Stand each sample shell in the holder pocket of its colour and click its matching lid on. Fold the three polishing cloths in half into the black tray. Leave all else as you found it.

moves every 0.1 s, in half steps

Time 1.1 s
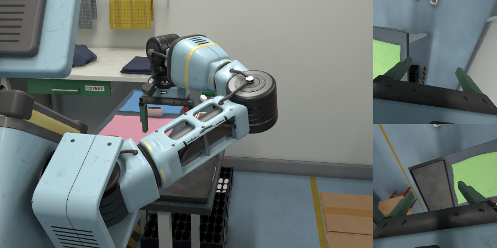C522 R482616521500600499403501523110e526573460 L365630541500600500403500524110e291587518

hold
B500501499
B500503495
B499506489
B498509483
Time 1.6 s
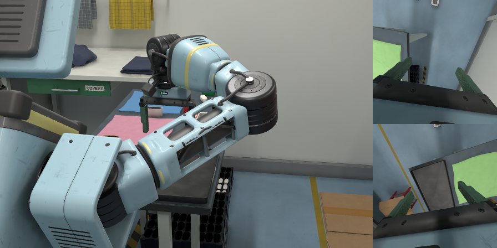C522 R482616520500600499403500524110e525573458 L366630542500600500403500525110e292587520

B498512478
B498515473
B498517468
B498520463
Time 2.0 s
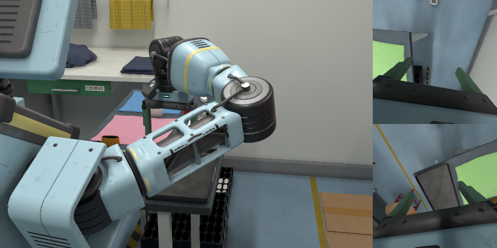C522 R484616513500600499405500532110e522573448 L370630544500600500405500533110e294587528

B497523459
B497526454
B497528450
B497529446
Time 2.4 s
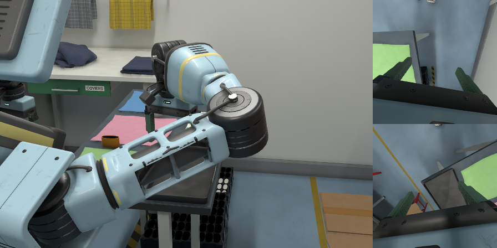C522 R486616503500600499409500542110e515573431 L376629547500600500410500543110e300587542

B497531442
B497533438
B496535436
B496537433
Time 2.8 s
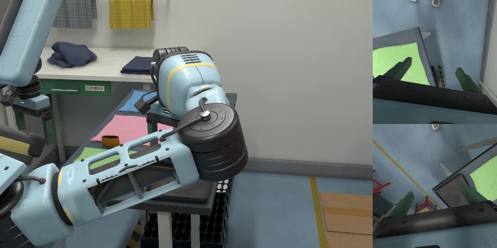C522 R486616485500600499420500560110e502573411 L387630550500600500420500560110e311587558

B496538431
B497539429
B497539428
B496540427
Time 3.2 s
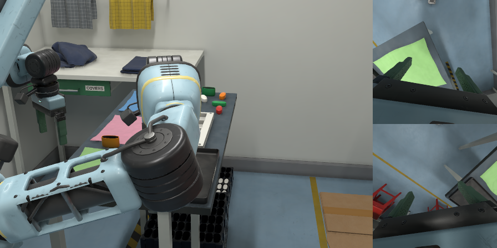C522 R483616466500600499434500575110e483573391 L400630551500600500435500576110e327587575

B496541426
B496541426
B497541426
B497540427
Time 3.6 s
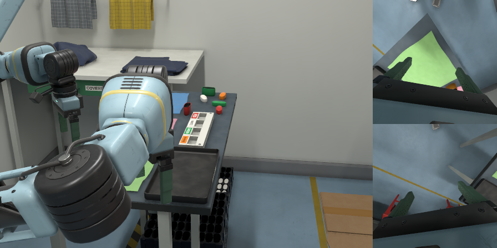C522 R475616448500600499452500588110e459573374 L412629549500600500453500588110e346587588

B496539427
B496539429
B496538431
B497536434
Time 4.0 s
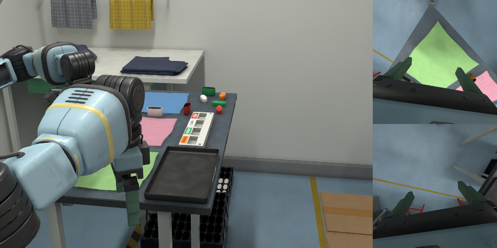C522 R464616432500600500472500596110e432573364 L424629544500600500473500596110e368587597

B497535436
B497533439
B496532442
B496530446
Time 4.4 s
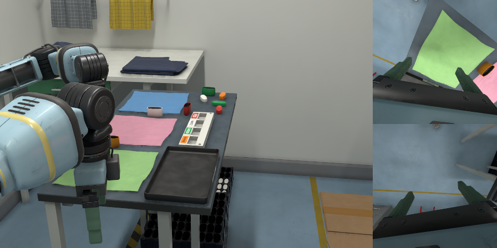C522 R452616421499600500490500600110e408573359 L433630538500600500491500600110e388587600

B497528450
B498525453
B498522458
B497520463
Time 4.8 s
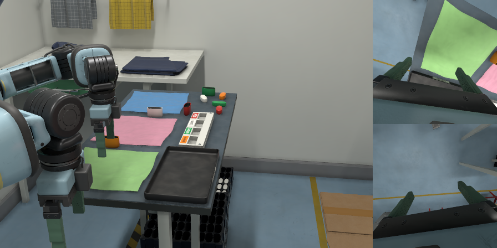C522 R442616414499600500504500600110e390573359 L440630533500600500505500600110e404587601

B497518468
B498515473
B499512478
B499509484
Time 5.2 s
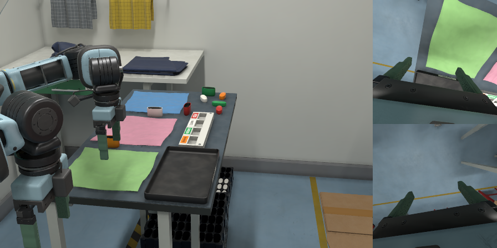C522 R435616411499600500513500599110e378573360 L443630529500600500514500599110e413587600

B499506489
B499503494
hold
B500501500
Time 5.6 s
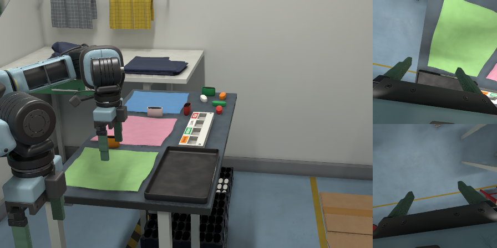C522 R433616410499600500515500599110e375573361 L444630528500600500516500599110e415587599

B500502501
B501504500
B501505500
B501506500
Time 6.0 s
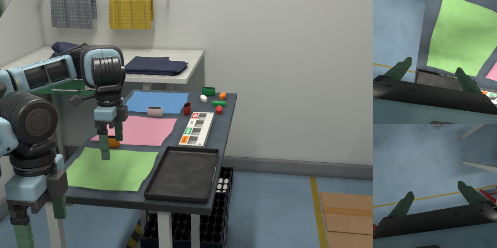C522 R433616411499600500515500599110e376573362 L444630529500600500516500599110e415587601

B500507500
B500507500
B501508500
B501509500
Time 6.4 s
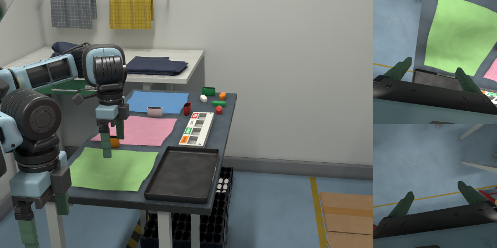C522 R434616414499600500515500599110e377573365 L445629532500600500516500599110e416587604

B501510500
B501510500
B501510500
B501511500
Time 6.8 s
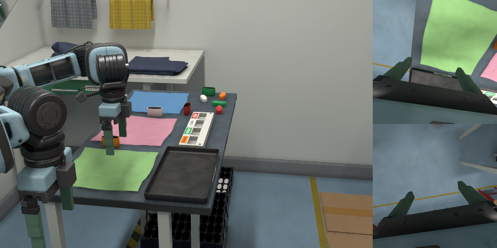C522 R435616418499600500515500599110e378573369 L446630536500600500516500599110e417587608

B501511500
B501511500
B501510500
B502510500
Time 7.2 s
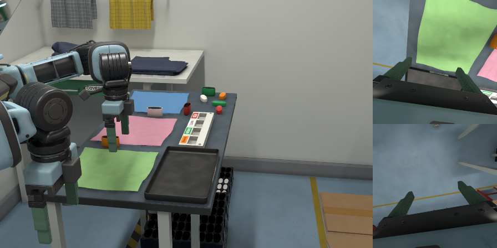C522 R436616423499600500515501599110e379573374 L447630541500600500516500599110e418587613

B502509500
B501509500
B500508500
B500508500
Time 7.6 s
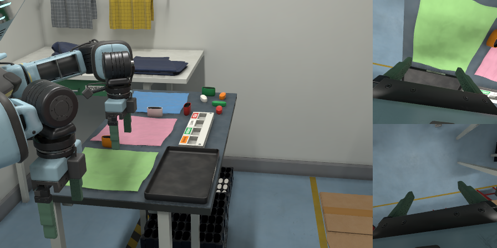C522 R438616427499600500515500599110e380573378 L448630545500600500516500599110e419587616

B501507500
B501506500
B501504500
B500503500
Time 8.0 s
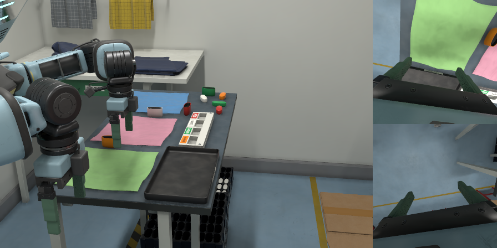C522 R438616429499600500515501599110e381573380 L449630547500600500516500599110e420587619

hold
hold
hold
hold
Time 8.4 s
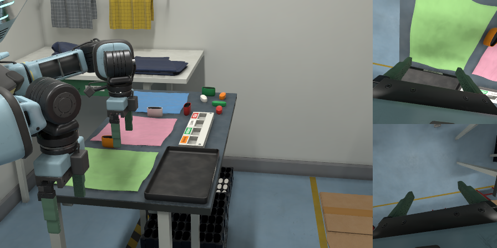C522 R438616430499600500515500599110e381573381 L449630548500600500516500599110e420587619

hold
hold
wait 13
B496504499
B489512498
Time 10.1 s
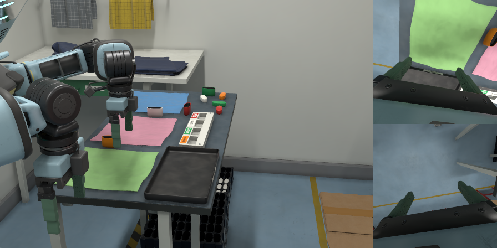C522 R438616430499600500515500599110e380573381 L449630548500600500516500599110e420587620

B481520497
B476525496
B476525495
B480521496
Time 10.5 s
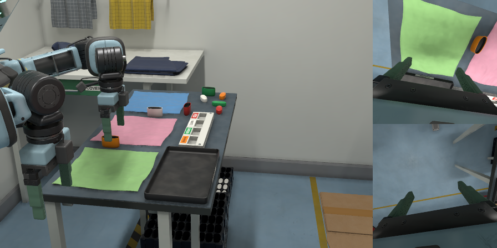C522 R428616441499600500516501599110e371573391 L440629559500600499517500599110e414587629

B488513498
hold
B501502500
B501505500
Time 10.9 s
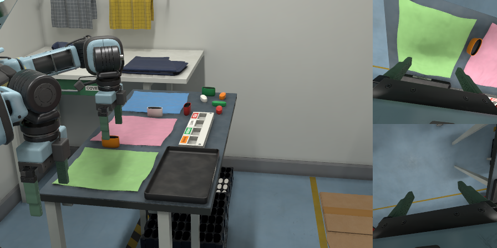C522 R427616443499600500516500599110e368573395 L439630561500600500517500599110e411587633

B500509500
B500514500
B500517500
B500520499
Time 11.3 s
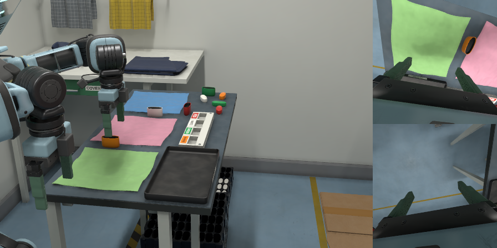C522 R427616448499600500516500599110e369573400 L440629566500600500517500599110e413587638

B500523499
B500526500
B500529500
B500531500
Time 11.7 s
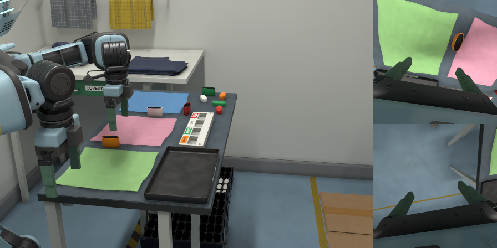C522 R430616460499600500517500599110e371573411 L442630578500600500517500598110e414587649

B500533499
B500534499
B500536499
B500537500
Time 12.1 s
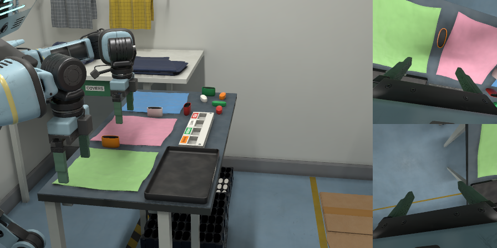C522 R432616475499600500517500599110e373573425 L445630593500600500518500598110e417587663

B500538500
B500539500
B500540499
B500540499
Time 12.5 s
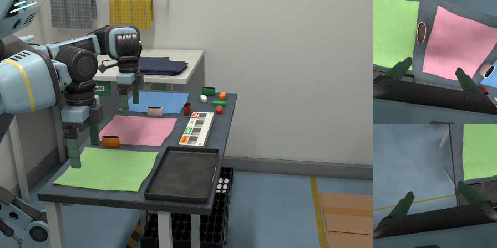C522 R435616492499600500517500599110e376573442 L448630609500600500518500598110e420587679

B500539499
B500538500
B500537500
B500537500
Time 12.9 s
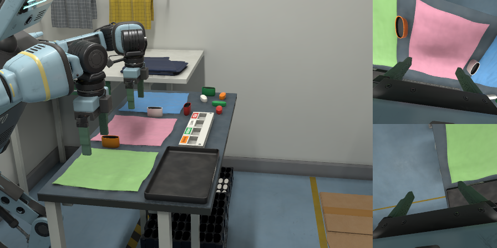C522 R437616507499600500517500599110e379573458 L451630625500600500518500598110e423587696

B500536499
B500534499
B500531500
B500528500
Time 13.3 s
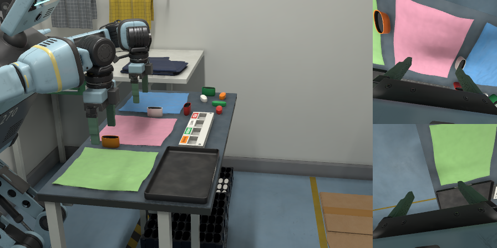C522 R439616520499600500517501599110e381573472 L453630638500600500518500598110e426587710

B500526500
B500523499
B500520499
B500517500
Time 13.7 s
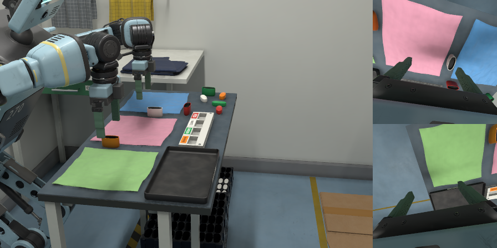C522 R441616531499600500517501598110e382573482 L455630648500600500518500598110e428587720

B500514500
B500511500
B500508500
hold
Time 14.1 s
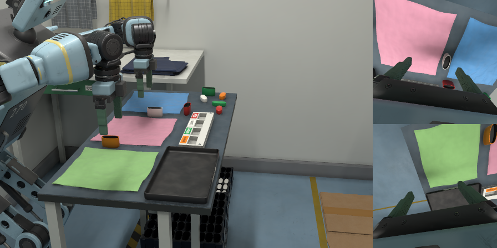C522 R442616535499600500517501599110e383573487 L456630653500600500518500598110e429587725

B503503500
B513509500
B525518500
B536525500
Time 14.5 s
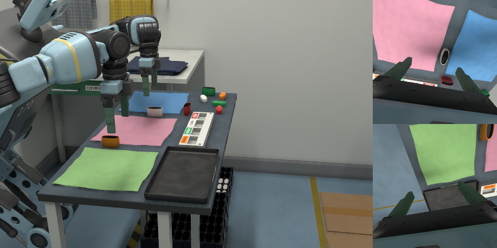C522 R449616538500600500517500599110e389573490 L463629656501600500518500598110e434587727

B541528500
B541528500
B535525500
B525518500
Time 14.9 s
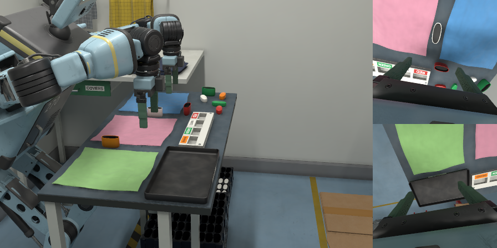C522 R467616546499600500517501599110e408573498 L480630664500600500518500598110e453587736

B512509500
hold
hold
hold
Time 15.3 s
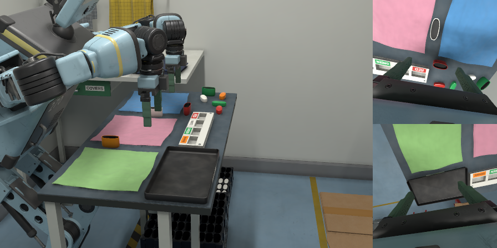C522 R469616547499600500517500598110e411573500 L483629665500600500518500598110e456587738

hold
hold
hold
hold
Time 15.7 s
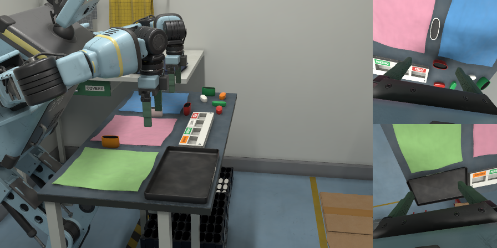C522 R470616548499600500517500599110e411573500 L483630665500600500518500598110e456587738

L487508499500500500489
L471518499500498500468
L454528497
L443534496500498500465
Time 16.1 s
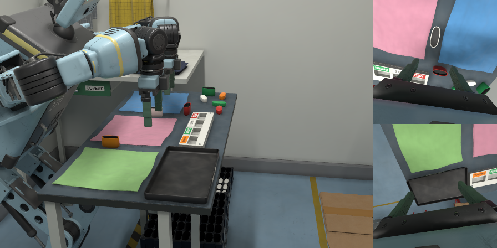C522 R470616548499600500517500599110e411573500 L478633665500600500517500599078e455589739

L437536495
L437536497500498502482
L450530498500498502500
L465522499500498500500
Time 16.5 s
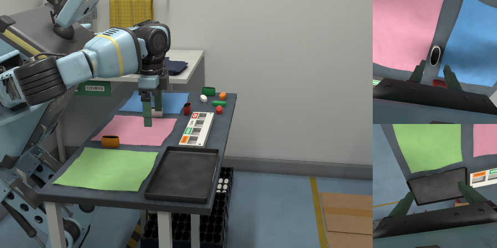C522 R470616548499600500517500599110e411573500 L464641664500600500516500599046e454592741

L481512499
hold
hold
hold
L500510498
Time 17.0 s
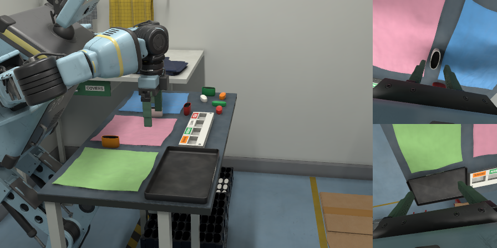C522 R470616548499600500517500599110e411573500 L463642664500600500515500599046e454593741

L500524498e500506502
L500538500500500502500e500514502
L500546500e500518502
L500542498
